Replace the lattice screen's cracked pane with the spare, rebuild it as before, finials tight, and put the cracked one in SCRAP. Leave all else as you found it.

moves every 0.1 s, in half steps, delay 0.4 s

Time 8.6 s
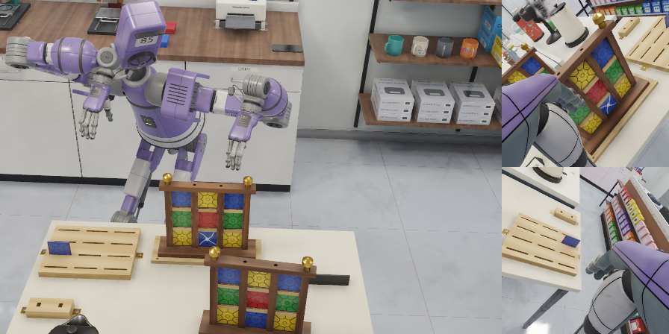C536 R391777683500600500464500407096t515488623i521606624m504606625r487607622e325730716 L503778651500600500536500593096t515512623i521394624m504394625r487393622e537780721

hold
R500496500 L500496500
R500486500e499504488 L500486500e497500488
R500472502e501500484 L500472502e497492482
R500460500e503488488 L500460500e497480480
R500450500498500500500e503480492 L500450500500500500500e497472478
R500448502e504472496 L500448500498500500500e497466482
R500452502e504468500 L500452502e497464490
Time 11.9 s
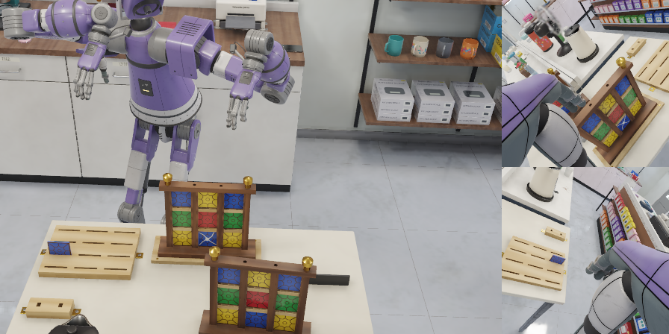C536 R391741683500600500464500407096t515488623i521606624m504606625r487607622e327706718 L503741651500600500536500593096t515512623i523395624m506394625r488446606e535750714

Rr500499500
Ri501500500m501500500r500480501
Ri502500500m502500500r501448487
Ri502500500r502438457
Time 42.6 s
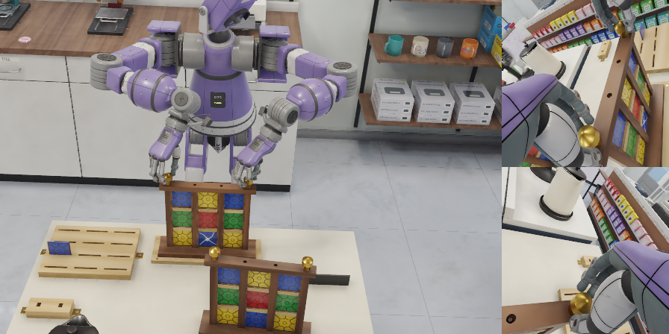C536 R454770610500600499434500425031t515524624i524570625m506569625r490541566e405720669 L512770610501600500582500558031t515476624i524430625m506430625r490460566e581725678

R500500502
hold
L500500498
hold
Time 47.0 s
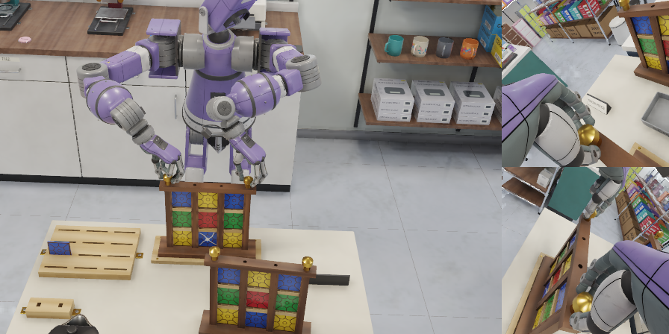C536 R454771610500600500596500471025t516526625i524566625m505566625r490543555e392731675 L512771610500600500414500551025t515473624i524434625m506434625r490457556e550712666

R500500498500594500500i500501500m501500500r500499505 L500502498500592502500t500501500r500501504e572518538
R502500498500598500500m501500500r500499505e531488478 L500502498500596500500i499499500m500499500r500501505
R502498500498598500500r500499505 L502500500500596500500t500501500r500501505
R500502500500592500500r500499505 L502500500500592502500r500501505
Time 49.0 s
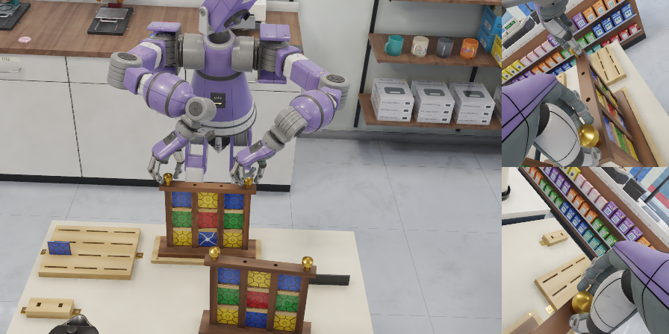C536 R454771610499600500408499460030t515524625i524570625m506570625r490540566e418716666 L512771610500600500599500517030t515475624i524430625m506430625r490460566e574731673

hold
hold
R500500500500496498500t500506500i500496501m500495500e498486504 L500500500500496500500t500496500i500504500m500504500
R500500500500494498500t500511500i500491501m500489500e498482504 L500500500500494500500t500491500i500509500m500510500
R500498500500494500500t500503500i500496500m500497500e498486504 L500500500500494500500t500490500i500511500m500510500
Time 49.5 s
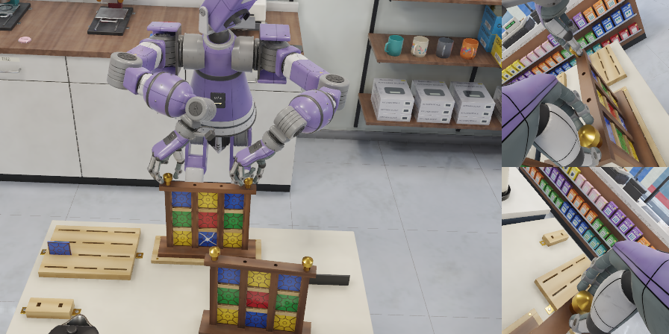C536 R454771610499600500408499460030t515524625i524570625m506570625r490540566e418716666 L512771610500600500599500517030t515475624i524430625m506430625r490460566e574731673

R500502500500488500500t500507498i499498499m500497498r500500499e492490504 L500502500502488500500t500497499i500499500m500499500
R500502500500456500500t501516494i499495497m500494496r500500497 L500502500500456500500t501488496i499501498m500501497r500500497
R500500500500422500500t501523491i499491496m499490495 L502502500500422500500t503479493i498505497m500505496
R498498500500410500500t501521492i499491497r500500497 L498498502500410500500i498508497m500507496r500500497
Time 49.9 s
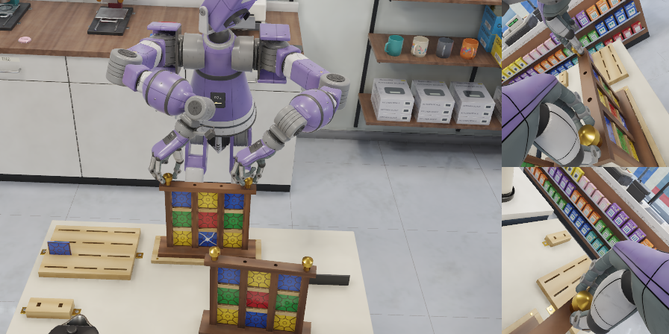C536 R454770610500600500410500457022t516528625i524565626m506565626r490540566e418714666 L512770610500600500598500520022t515473625i524435625m506436625r490460566e575731673

R498498500500412500500t501521493i499489497m500489496r500500497 L496498500500412500500t504481494i498511497m500510497r500500497e517460519
R498498498500412498500 L496498498500412502500t504481494e502470506
R500498498500408498500r500500497 L498498500500408502500r500500497e487490491
R500500500500404500500 L498498500500402500500r500499497
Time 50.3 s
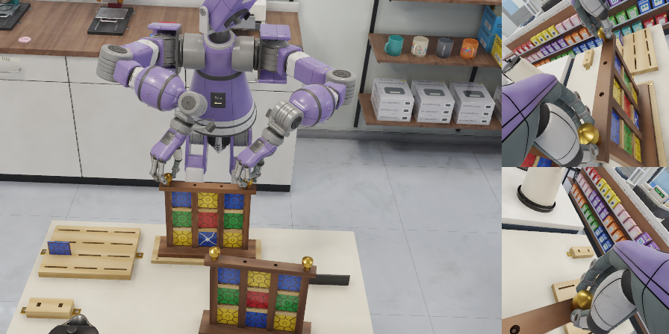C536 R454771610500600500434500425020t516530624i524566625m506565625r490540563e410712669 L512771610501600500582499557021t514470623i524434625m506435624r490459563e580728677

R500500500500404500500i498491497r500501497 L498498498498402500500
R502498500502408498500e469518520 L498498496498408500500r500499497
R502500498502410498500 L498498498500408500500
R502500498500412498500r500501498 L498500498500410500500t505479493r500499498e424480463
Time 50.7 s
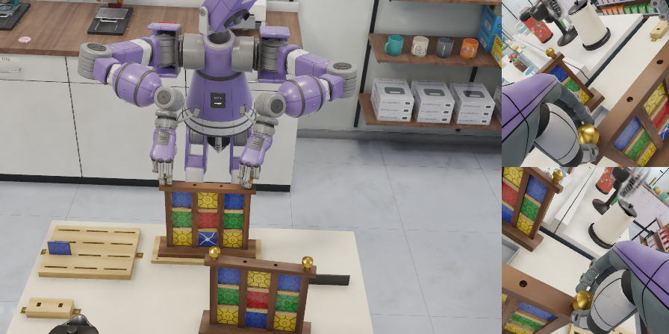C536 R454771610499600500498500400020t516530624i524565625m506565625r490540560e394715677 L512771610500600501527499596020t514470624i523435625m506435624r490459560e581723678

R502498500498410500500e509550483 L498500498502408500500
R502500500498404500500 L498500500502404500500e412488467
R502500502500404500500e548544461 L498500500502406498500e408478476
R504500502500438498500 L500500500500440498500
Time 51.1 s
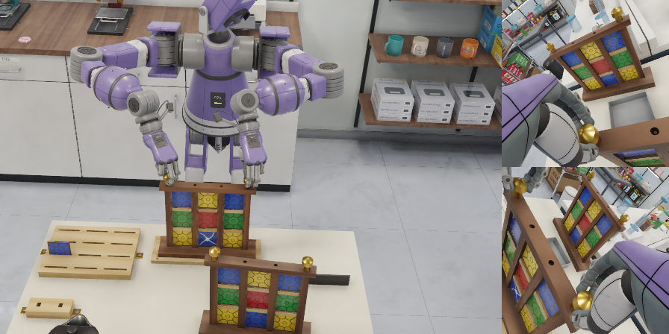C536 R454771610500600501562501422020t515530624i524565625m506565625r490541557e386720681 L512771610499600500458500591020t514470624i523435625m506436625r490458556e570720672

L500500502500478498500
R504500504500494502500 L500500502502494500500
hold
hold
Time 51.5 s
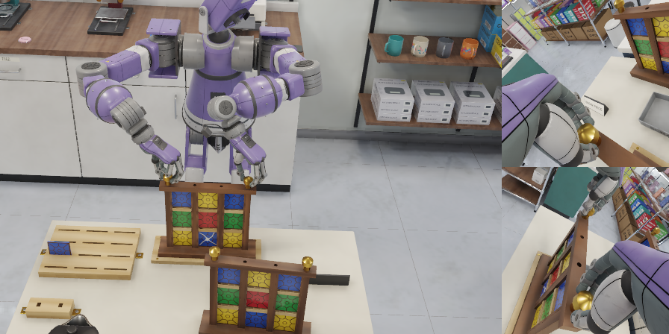C536 R454771610500600500597500477020t516529624i524565625m506565625r490542556e391730676 L512771610500600500411500546020t514470624i523435625m506435625r490457556e552716665

R500500500500500500500
hold
hold
hold
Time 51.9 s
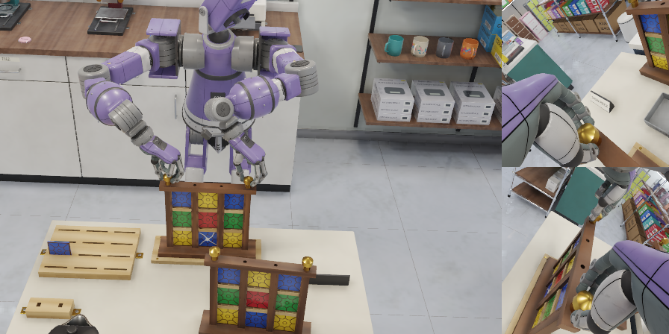C536 R454771610500600499598499482020t516529624i524565625m506565625r490542556e393731675 L512771610500600500409500541020t514470624i523435625m506436625r490457556e549716665

R502500502500504502500t501519494i499492498m499491497r500501500 L500500500500504500500t505483495i499509498m499508497
R502498502502506502500t500508498i500497499m500496499 L500498500500506500500t502493498i500504499m500503499e502488504
R502498502502506500500t500499500i500501500m500501500r500499500 L500498500500506500500t500501500i500499500m500499500e500482504
R502500500500512500500i500501500r500499500 L500500498500512500500e506484506
R500500500500544500500t501499500i500502500m500502500 L500500500500544500500t500501500i500498500m500498500
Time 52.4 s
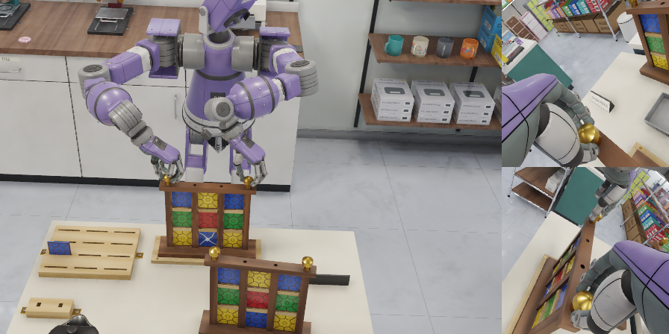C536 R454771610501600499598499482020t516530624i524565625m506565625r490542556e393732675 L512771610500600500409500541020t515470624i523435625m506436625r490457556e549716665

R500500500500578502500t501499500i500503500m500503500 L500500500500578500500t500502500i500498500m500498500
R502500502500592500500t501498500i500503500e464466530 L502500500500592500500m500498500
R502498502500594498500 L502498502500592502500i499500500
R500500500500592500500i500499500e496478506 L502500500500590502500i500501500
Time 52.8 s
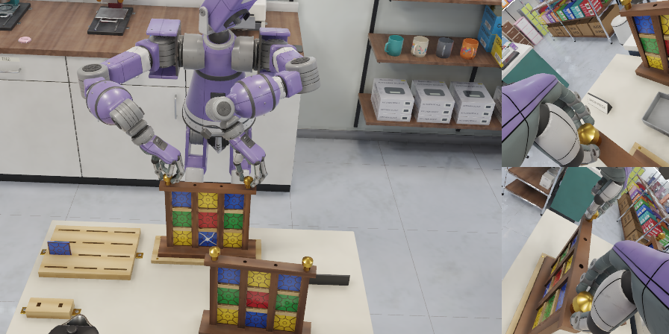C536 R454770610500600500597500476024t515527624i524566625m506566625r490542556e392731675 L512771610500600500412500547024t515472624i524433625m506434625r490457556e550713666

R500500500500594500500t499499500i500499500m500501500r500499504 L500500500500594500500t500501500r500501502
R500500498500600500500i500500501r500499505 L500500500500598500500i500499500r500501504
R502498498500598500500r500499508 L502500500500596502500t500501500i500499500m500499500
R502500498500592500500i500501500 L504502498500592502500t500501500r500501505e535524522
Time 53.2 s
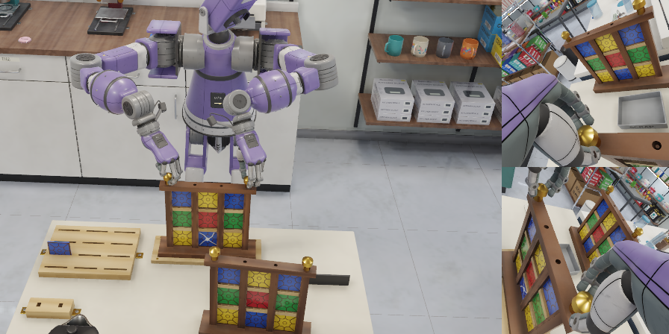C536 R454770610499600500563501423029t516525624i524569625m506569625r490542556e385725681 L512770610500600500457500590028t515474624i523431625m506432625r490457556e566713671

R500502498500590500500r500500504 L502500498500588500500i500499500r500501505
R498500500500592502500r500500502e572486463 L500500498500588500500r500501505
R498502500500592502500 L500502498500590502500e489550483
R500500500502594502500e584490469 L502500500500594500500r500500502e470558470
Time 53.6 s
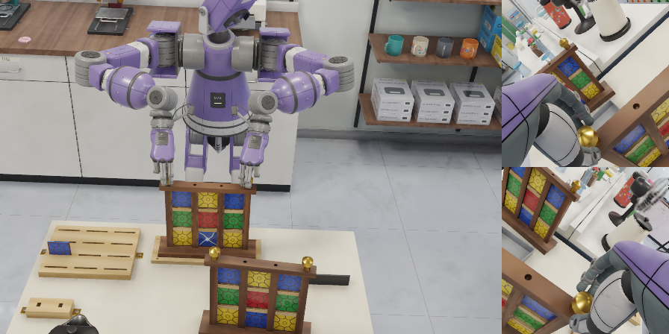C536 R454770610500600500496500400030t515524624i524569626m506569625r490541561e391722677 L511770610501600500528500596029t515475624i523431625m506431625r490458559e579718678

R502500502502590502500r500500501e587476477 L502500500500592500500
R500502502500556502500 L498504500500558500500
R500498500500522500500
hold
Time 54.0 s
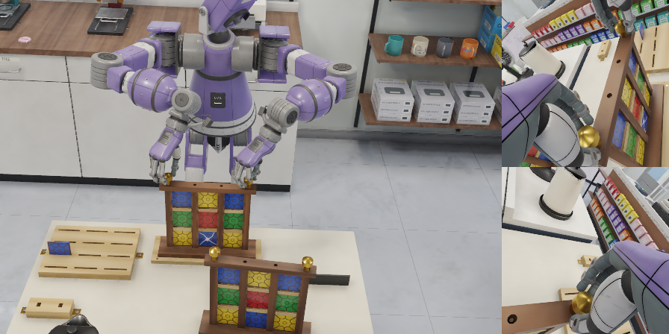C536 R454770610500600499434500425030t515524624i524569625m506569625r490541565e406719669 L511770610500600500582500557030t515476624i523430625m506431625r490460565e580726678

L500500502500500500500
L502500500
hold
hold
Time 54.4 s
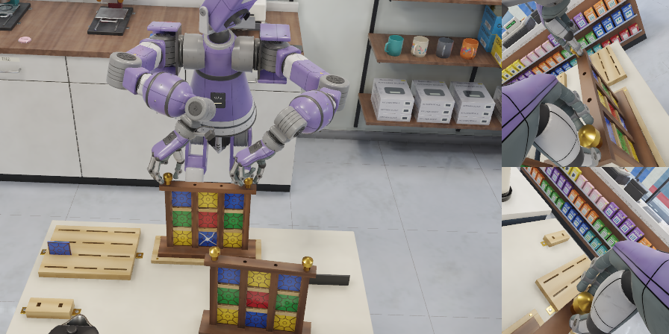C536 R454770610500600500408500460030t515524624i524569625m506569625r490541566e417716666 L511770610500600500599500517030t515476624i523430625m506431625r490460566e574731673

hold
hold
R498498502
L502500500
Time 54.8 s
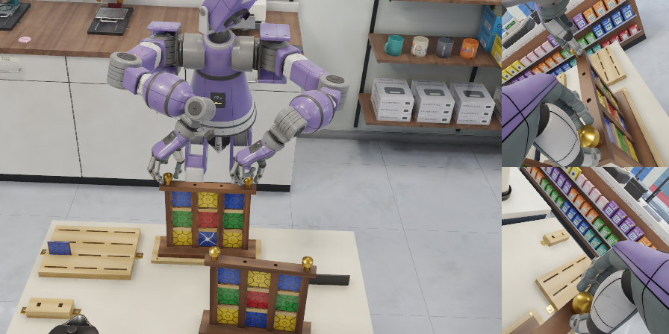C536 R454770610500600500408500460030t515524624i524569625m506569625r490541566e418716666 L512770610500600500599500517030t515476624i523430625m506431625r490460566e574731673

hold
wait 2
R500500498500498500500t500506500i500495500m500495500e502490502 L500502500500496500500t500495500i500505500m500505500
R500500498500494500500t500511500i500490500m500489500e500484504 L500502500500494500500t500490500i500510500m500511500
R500500500500494500500t500503499i499500500m500499500e498484504 L500500500500494500500t500498500i500501500m500501500
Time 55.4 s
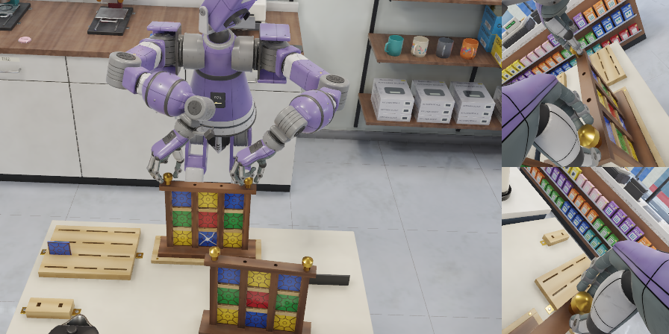C536 R454770611500600500409500460030t515524624i524569625m506569625r490541566e417716666 L512770610500600500599500517030t515476624i523430625m506431625r490460566e574731673

R498502500500488500500t501509497i499500499m500499498r500500498e492488504 L498500500500488500500t501491498i500502499m500502498r500500498
R500502500500456500500t502518494i499496498m500495496r500500497 L500502500500456498500t502483494i499506497m500505496r500500497
R498500500500422500500t502521493i499492497m500492496 L500498500500422500500t503479493i499509497m500508496
R496498500500410500500t501519494r500500497 L498498502500410500500r500500497
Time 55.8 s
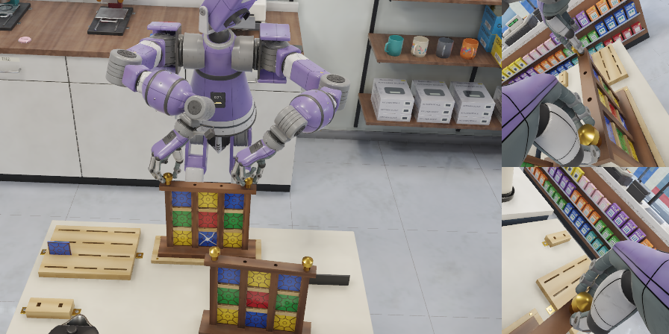C536 R454770610500600500410500457022t515527625i524564626m506564626r490541566e417714666 L512770610500600500598500520022t515472625i524435626m506435626r490460566e575731673

R498498500500408500500t500520494i499490498m499490497r500500497 L498498502500408500500t503481494i498511497m499510497r500500497e519460521
R498498498500408498500 L498498500498408502500e502474506
R498498498500402498500m500491497r500500497 L498498498500404502500r500500497
R500500500500400500500t499520493 L498498498500400502500
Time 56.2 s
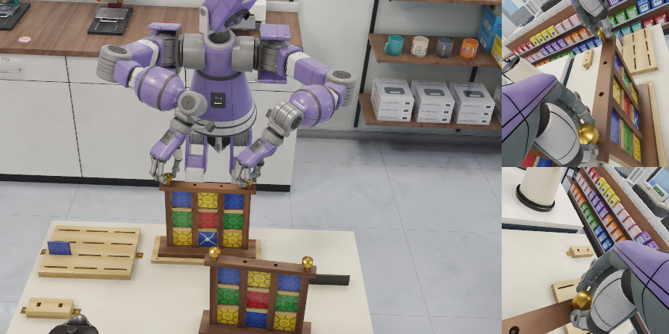C536 R454770611500600501434500425021t517530624i524565624m506565624r490541563e410713669 L512771610501600500582499557020t514470623i524434625m507434624r490460563e580729677

R500500500500404498500 L498498498500404500500
R500500498500406498500i498491497r500501497e463524522 L500498498500406500500t504480493r500499498
R500500498498410498500 L500498498500408500500
R500500500500410498500 L500498498500410498500e426482463
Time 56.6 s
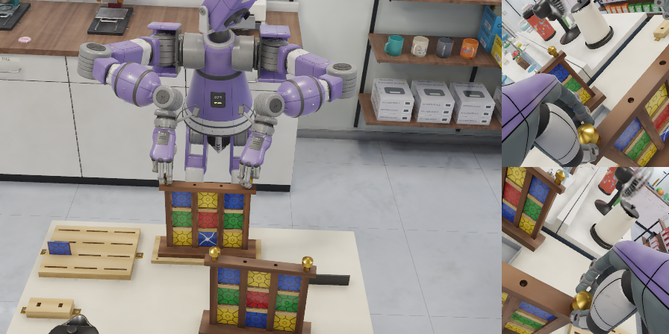C536 R454770611499600501499501400020t517530624i524565625m506565624r490541560e393715677 L512771610500600501525499597020t514470624i523435625m506436624r490459559e581724678

R500500498500412500500r500501499e513546483 L500498498500410498500r500499499
R500500498500404500500e534556468 L500500498502402500500e412480469
R500500500500406500500 L500500500502408500500e410468478
R502500502500440498500 L500498500500444498500
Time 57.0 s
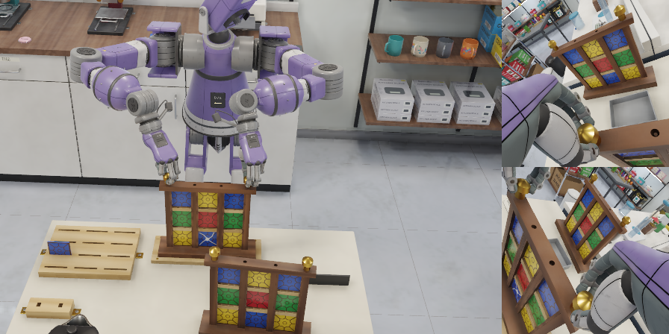C536 R454770611500600500564500423020t516530624i523565625m506565625r490542557e386721681 L512771610499600500456500590020t515470624i523435625m506436624r490459557e569721671

L502498500500480500500
Rt499516495i499493498m500492497r500501500
Rt499518494i499491497m500491497
Rt498514496i499494498m500494498
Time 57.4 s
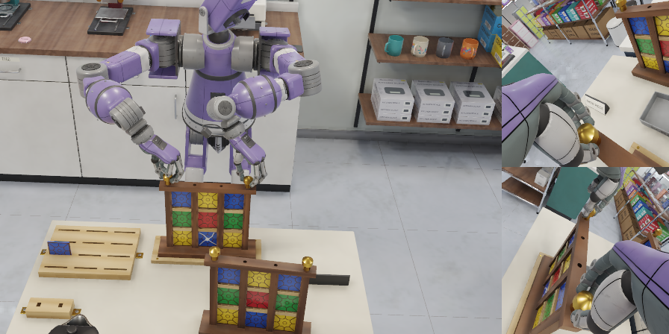C536 R454770610500600501598500479020t516530624i523565625m506565625r490542556e392731675 L511771610500600500411500545020t515470624i523435625m506436625r490458556e551716665

Rm500493498
Rt499509498i499496499m500496499 L500498500500502500500t502485496i499507498m500506498r500499500
R500500500498504500500t500503500i500499500m500499500 L500498500500504500500t500496499i500502499m500502499r500499500e500486504
R500500500498506502500t501500500i500501500m500501500 L500498500500506500500t500501500i500499500m500499500r500501500e498482504
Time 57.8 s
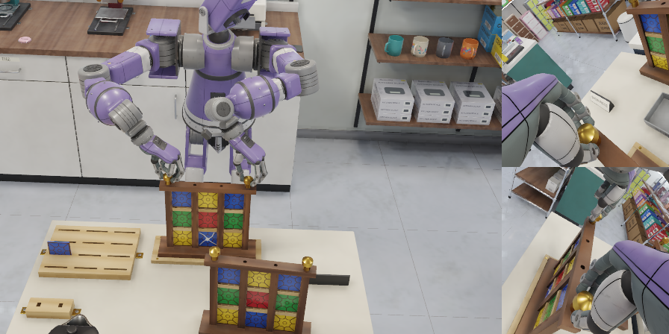C536 R454770610500600501598500482020t515529624i523565625m506565625r490543556e393731674 L512771610500600500409500541020t515471624i523435625m506436625r490458556e549716665

R500500500500506502500t501500500i500501500 L500498500500506500500t500501500i500499500r500501500e500484504
R500500500500516500500t500499500i500502500m500502500 L500500500500516500500t500501500i500498500m500498500e508486505
R498500500500548500500t500499499i500503500m500503500 L500500500502548500500t500502500i500497500m500498500
R500498500500578500500t500499499 L500498500500578500500i500498500m500497500
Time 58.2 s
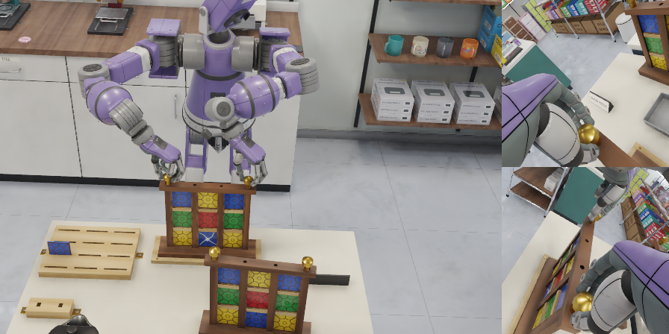C536 R454770610500600500598500480023t515528624i523565625m506566625r490543556e393731675 L512771610500600500410500543022t515472624i523434625m506435625r490457556e549714665

R502502502500590500500m500501500 L502502502500590500500
R502498502500592498500t500498500r500499502 L502500500500592500500t500501500m500499500r500500501
R500500500500594498500r500499505 L502500500500594500500t500501500r500501505
R500500498500596500500r500499505e515488489 L500500500500596502500m501499500r500502506
